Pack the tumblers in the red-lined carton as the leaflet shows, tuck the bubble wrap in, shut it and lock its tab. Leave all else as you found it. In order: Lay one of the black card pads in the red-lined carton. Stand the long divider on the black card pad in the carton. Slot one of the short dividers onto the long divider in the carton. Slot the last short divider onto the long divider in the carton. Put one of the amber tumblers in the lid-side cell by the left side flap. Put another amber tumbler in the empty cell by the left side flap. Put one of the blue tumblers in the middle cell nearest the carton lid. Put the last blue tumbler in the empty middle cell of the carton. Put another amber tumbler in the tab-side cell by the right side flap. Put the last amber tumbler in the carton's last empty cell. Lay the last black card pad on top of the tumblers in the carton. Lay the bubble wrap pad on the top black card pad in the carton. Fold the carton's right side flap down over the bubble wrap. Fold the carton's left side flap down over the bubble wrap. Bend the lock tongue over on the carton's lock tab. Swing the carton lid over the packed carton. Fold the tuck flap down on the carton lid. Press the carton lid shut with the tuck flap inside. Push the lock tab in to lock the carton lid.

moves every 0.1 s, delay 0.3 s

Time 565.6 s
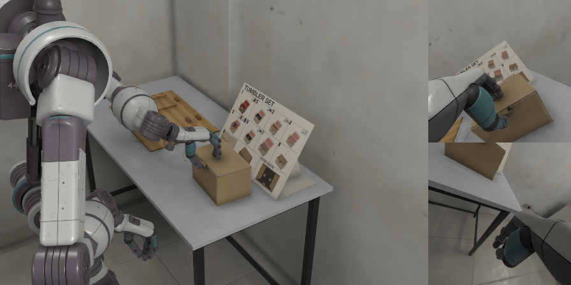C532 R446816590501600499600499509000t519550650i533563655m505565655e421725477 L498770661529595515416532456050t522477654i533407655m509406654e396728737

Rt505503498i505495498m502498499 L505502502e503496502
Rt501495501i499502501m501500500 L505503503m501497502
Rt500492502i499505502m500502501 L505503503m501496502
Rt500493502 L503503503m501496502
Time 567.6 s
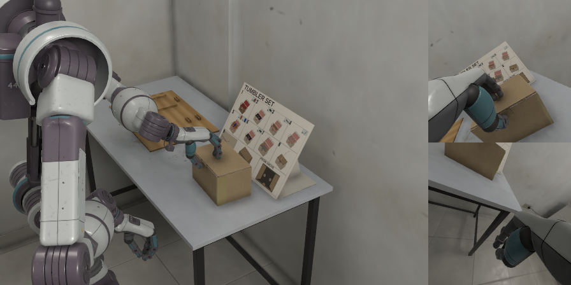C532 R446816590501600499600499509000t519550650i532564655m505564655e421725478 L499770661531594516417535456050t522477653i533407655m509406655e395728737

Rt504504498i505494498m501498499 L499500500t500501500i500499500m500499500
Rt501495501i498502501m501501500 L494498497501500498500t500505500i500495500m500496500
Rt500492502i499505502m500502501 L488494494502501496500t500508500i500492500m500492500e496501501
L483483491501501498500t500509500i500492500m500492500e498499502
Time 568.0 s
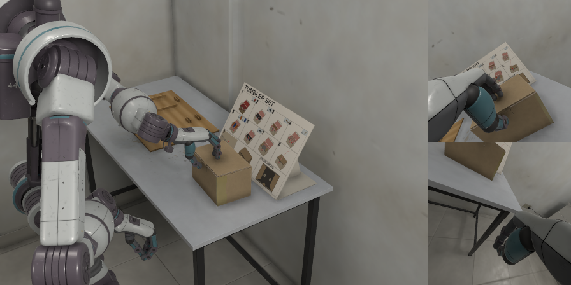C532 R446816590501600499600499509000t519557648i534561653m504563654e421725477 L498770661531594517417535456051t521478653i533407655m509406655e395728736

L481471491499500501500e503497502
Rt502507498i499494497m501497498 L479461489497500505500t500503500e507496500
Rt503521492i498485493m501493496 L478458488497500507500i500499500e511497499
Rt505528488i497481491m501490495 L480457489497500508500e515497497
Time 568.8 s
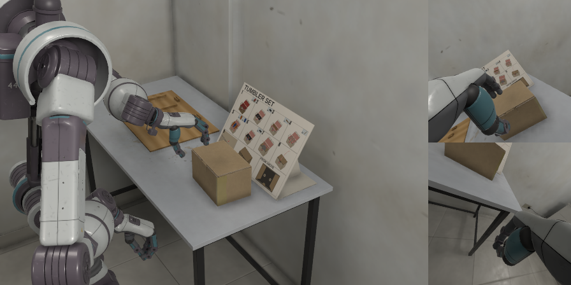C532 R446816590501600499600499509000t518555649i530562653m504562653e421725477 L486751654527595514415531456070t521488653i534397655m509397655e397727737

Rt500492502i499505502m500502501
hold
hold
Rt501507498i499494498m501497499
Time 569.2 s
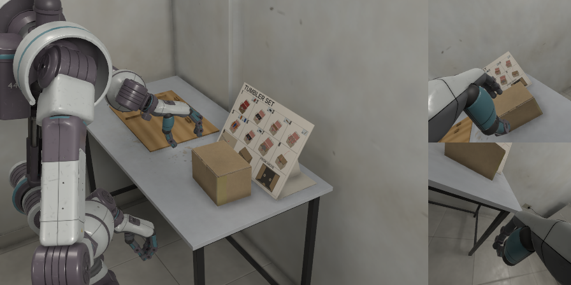C532 R446816590501600499600499509000t519554649i533562654m505563654e421725477 L481741652522597511414525455070t521488653i534397655m509397655e401727735

Rt503521493i498486494m501493497 L500500500500500501500
Rt505529488i497480490m501490495
Rt504521491i498486493m501493496
Rt503512495i500491496m501496498
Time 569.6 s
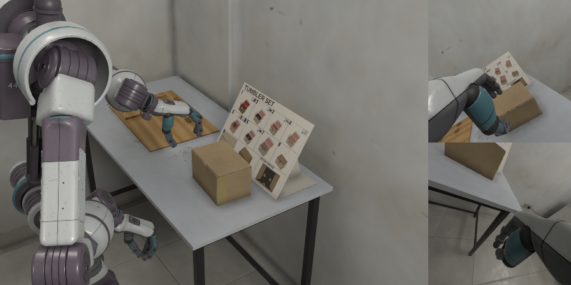C532 R446816590501600499600499509000t519550650i532564655m505564654e421725477 L481741652522597511414525455070t521488653i534397655m509397655e402727735

Rt503504498i502495498m501498499
Rt501496501i498503501m500501500
Rt500492502i499505502m500502501
hold
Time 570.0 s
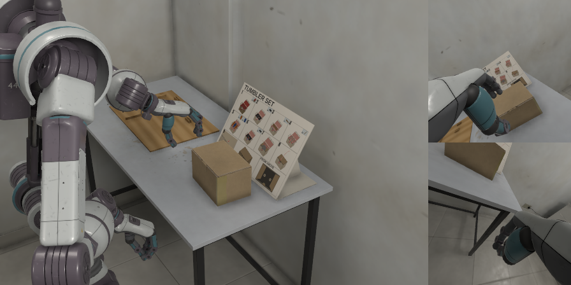C532 R446816590501600499600499509000t519557648i534560653m505563654e421725477 L481741652521597511414524455070t521488653i534397655m509397655e402727735

hold
Rt501498501i499500500m500499500
Rt501500501i499499500
Rt501501501i499498500
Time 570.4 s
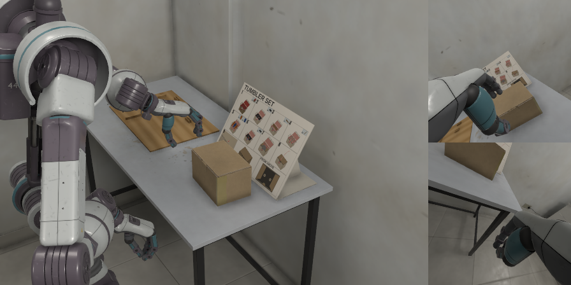C532 R446816590501600499600499509000t519550650i532565655m505565655e421725477 L481741652521597511414524455070t521488653i534397655m509397655e402727735

Ri499498499m501500499
Rt501502500
hold
Ri500499500
Rt501501500m500499500
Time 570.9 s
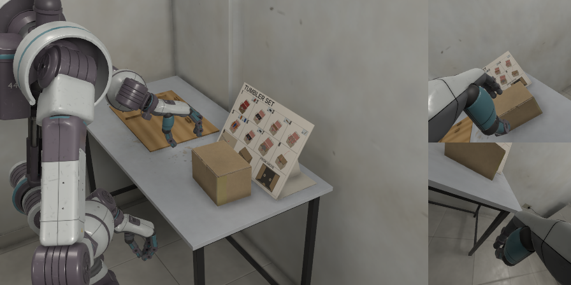C532 R446816590501600499600499509000t519549652i531564655m505564654e421725477 L481741652521597511414524455070t521488653i534397655m509397655e402727735

hold
Rt502502501i499498499
Ri499498499
hold
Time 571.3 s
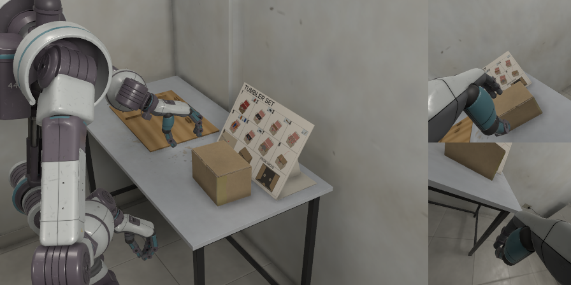C532 R446816590501600499600499509000t520550652i531564655m506564654e421725477 L481741652521597511414524455070t521488653i534397655m509397655e402727735

hold
hold
hold
hold
hold
hold
hold
hold
hold
hold
hold
hold
hold
hold
hold
hold
hold
hold
hold
hold
hold
hold
Rt501501499
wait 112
done
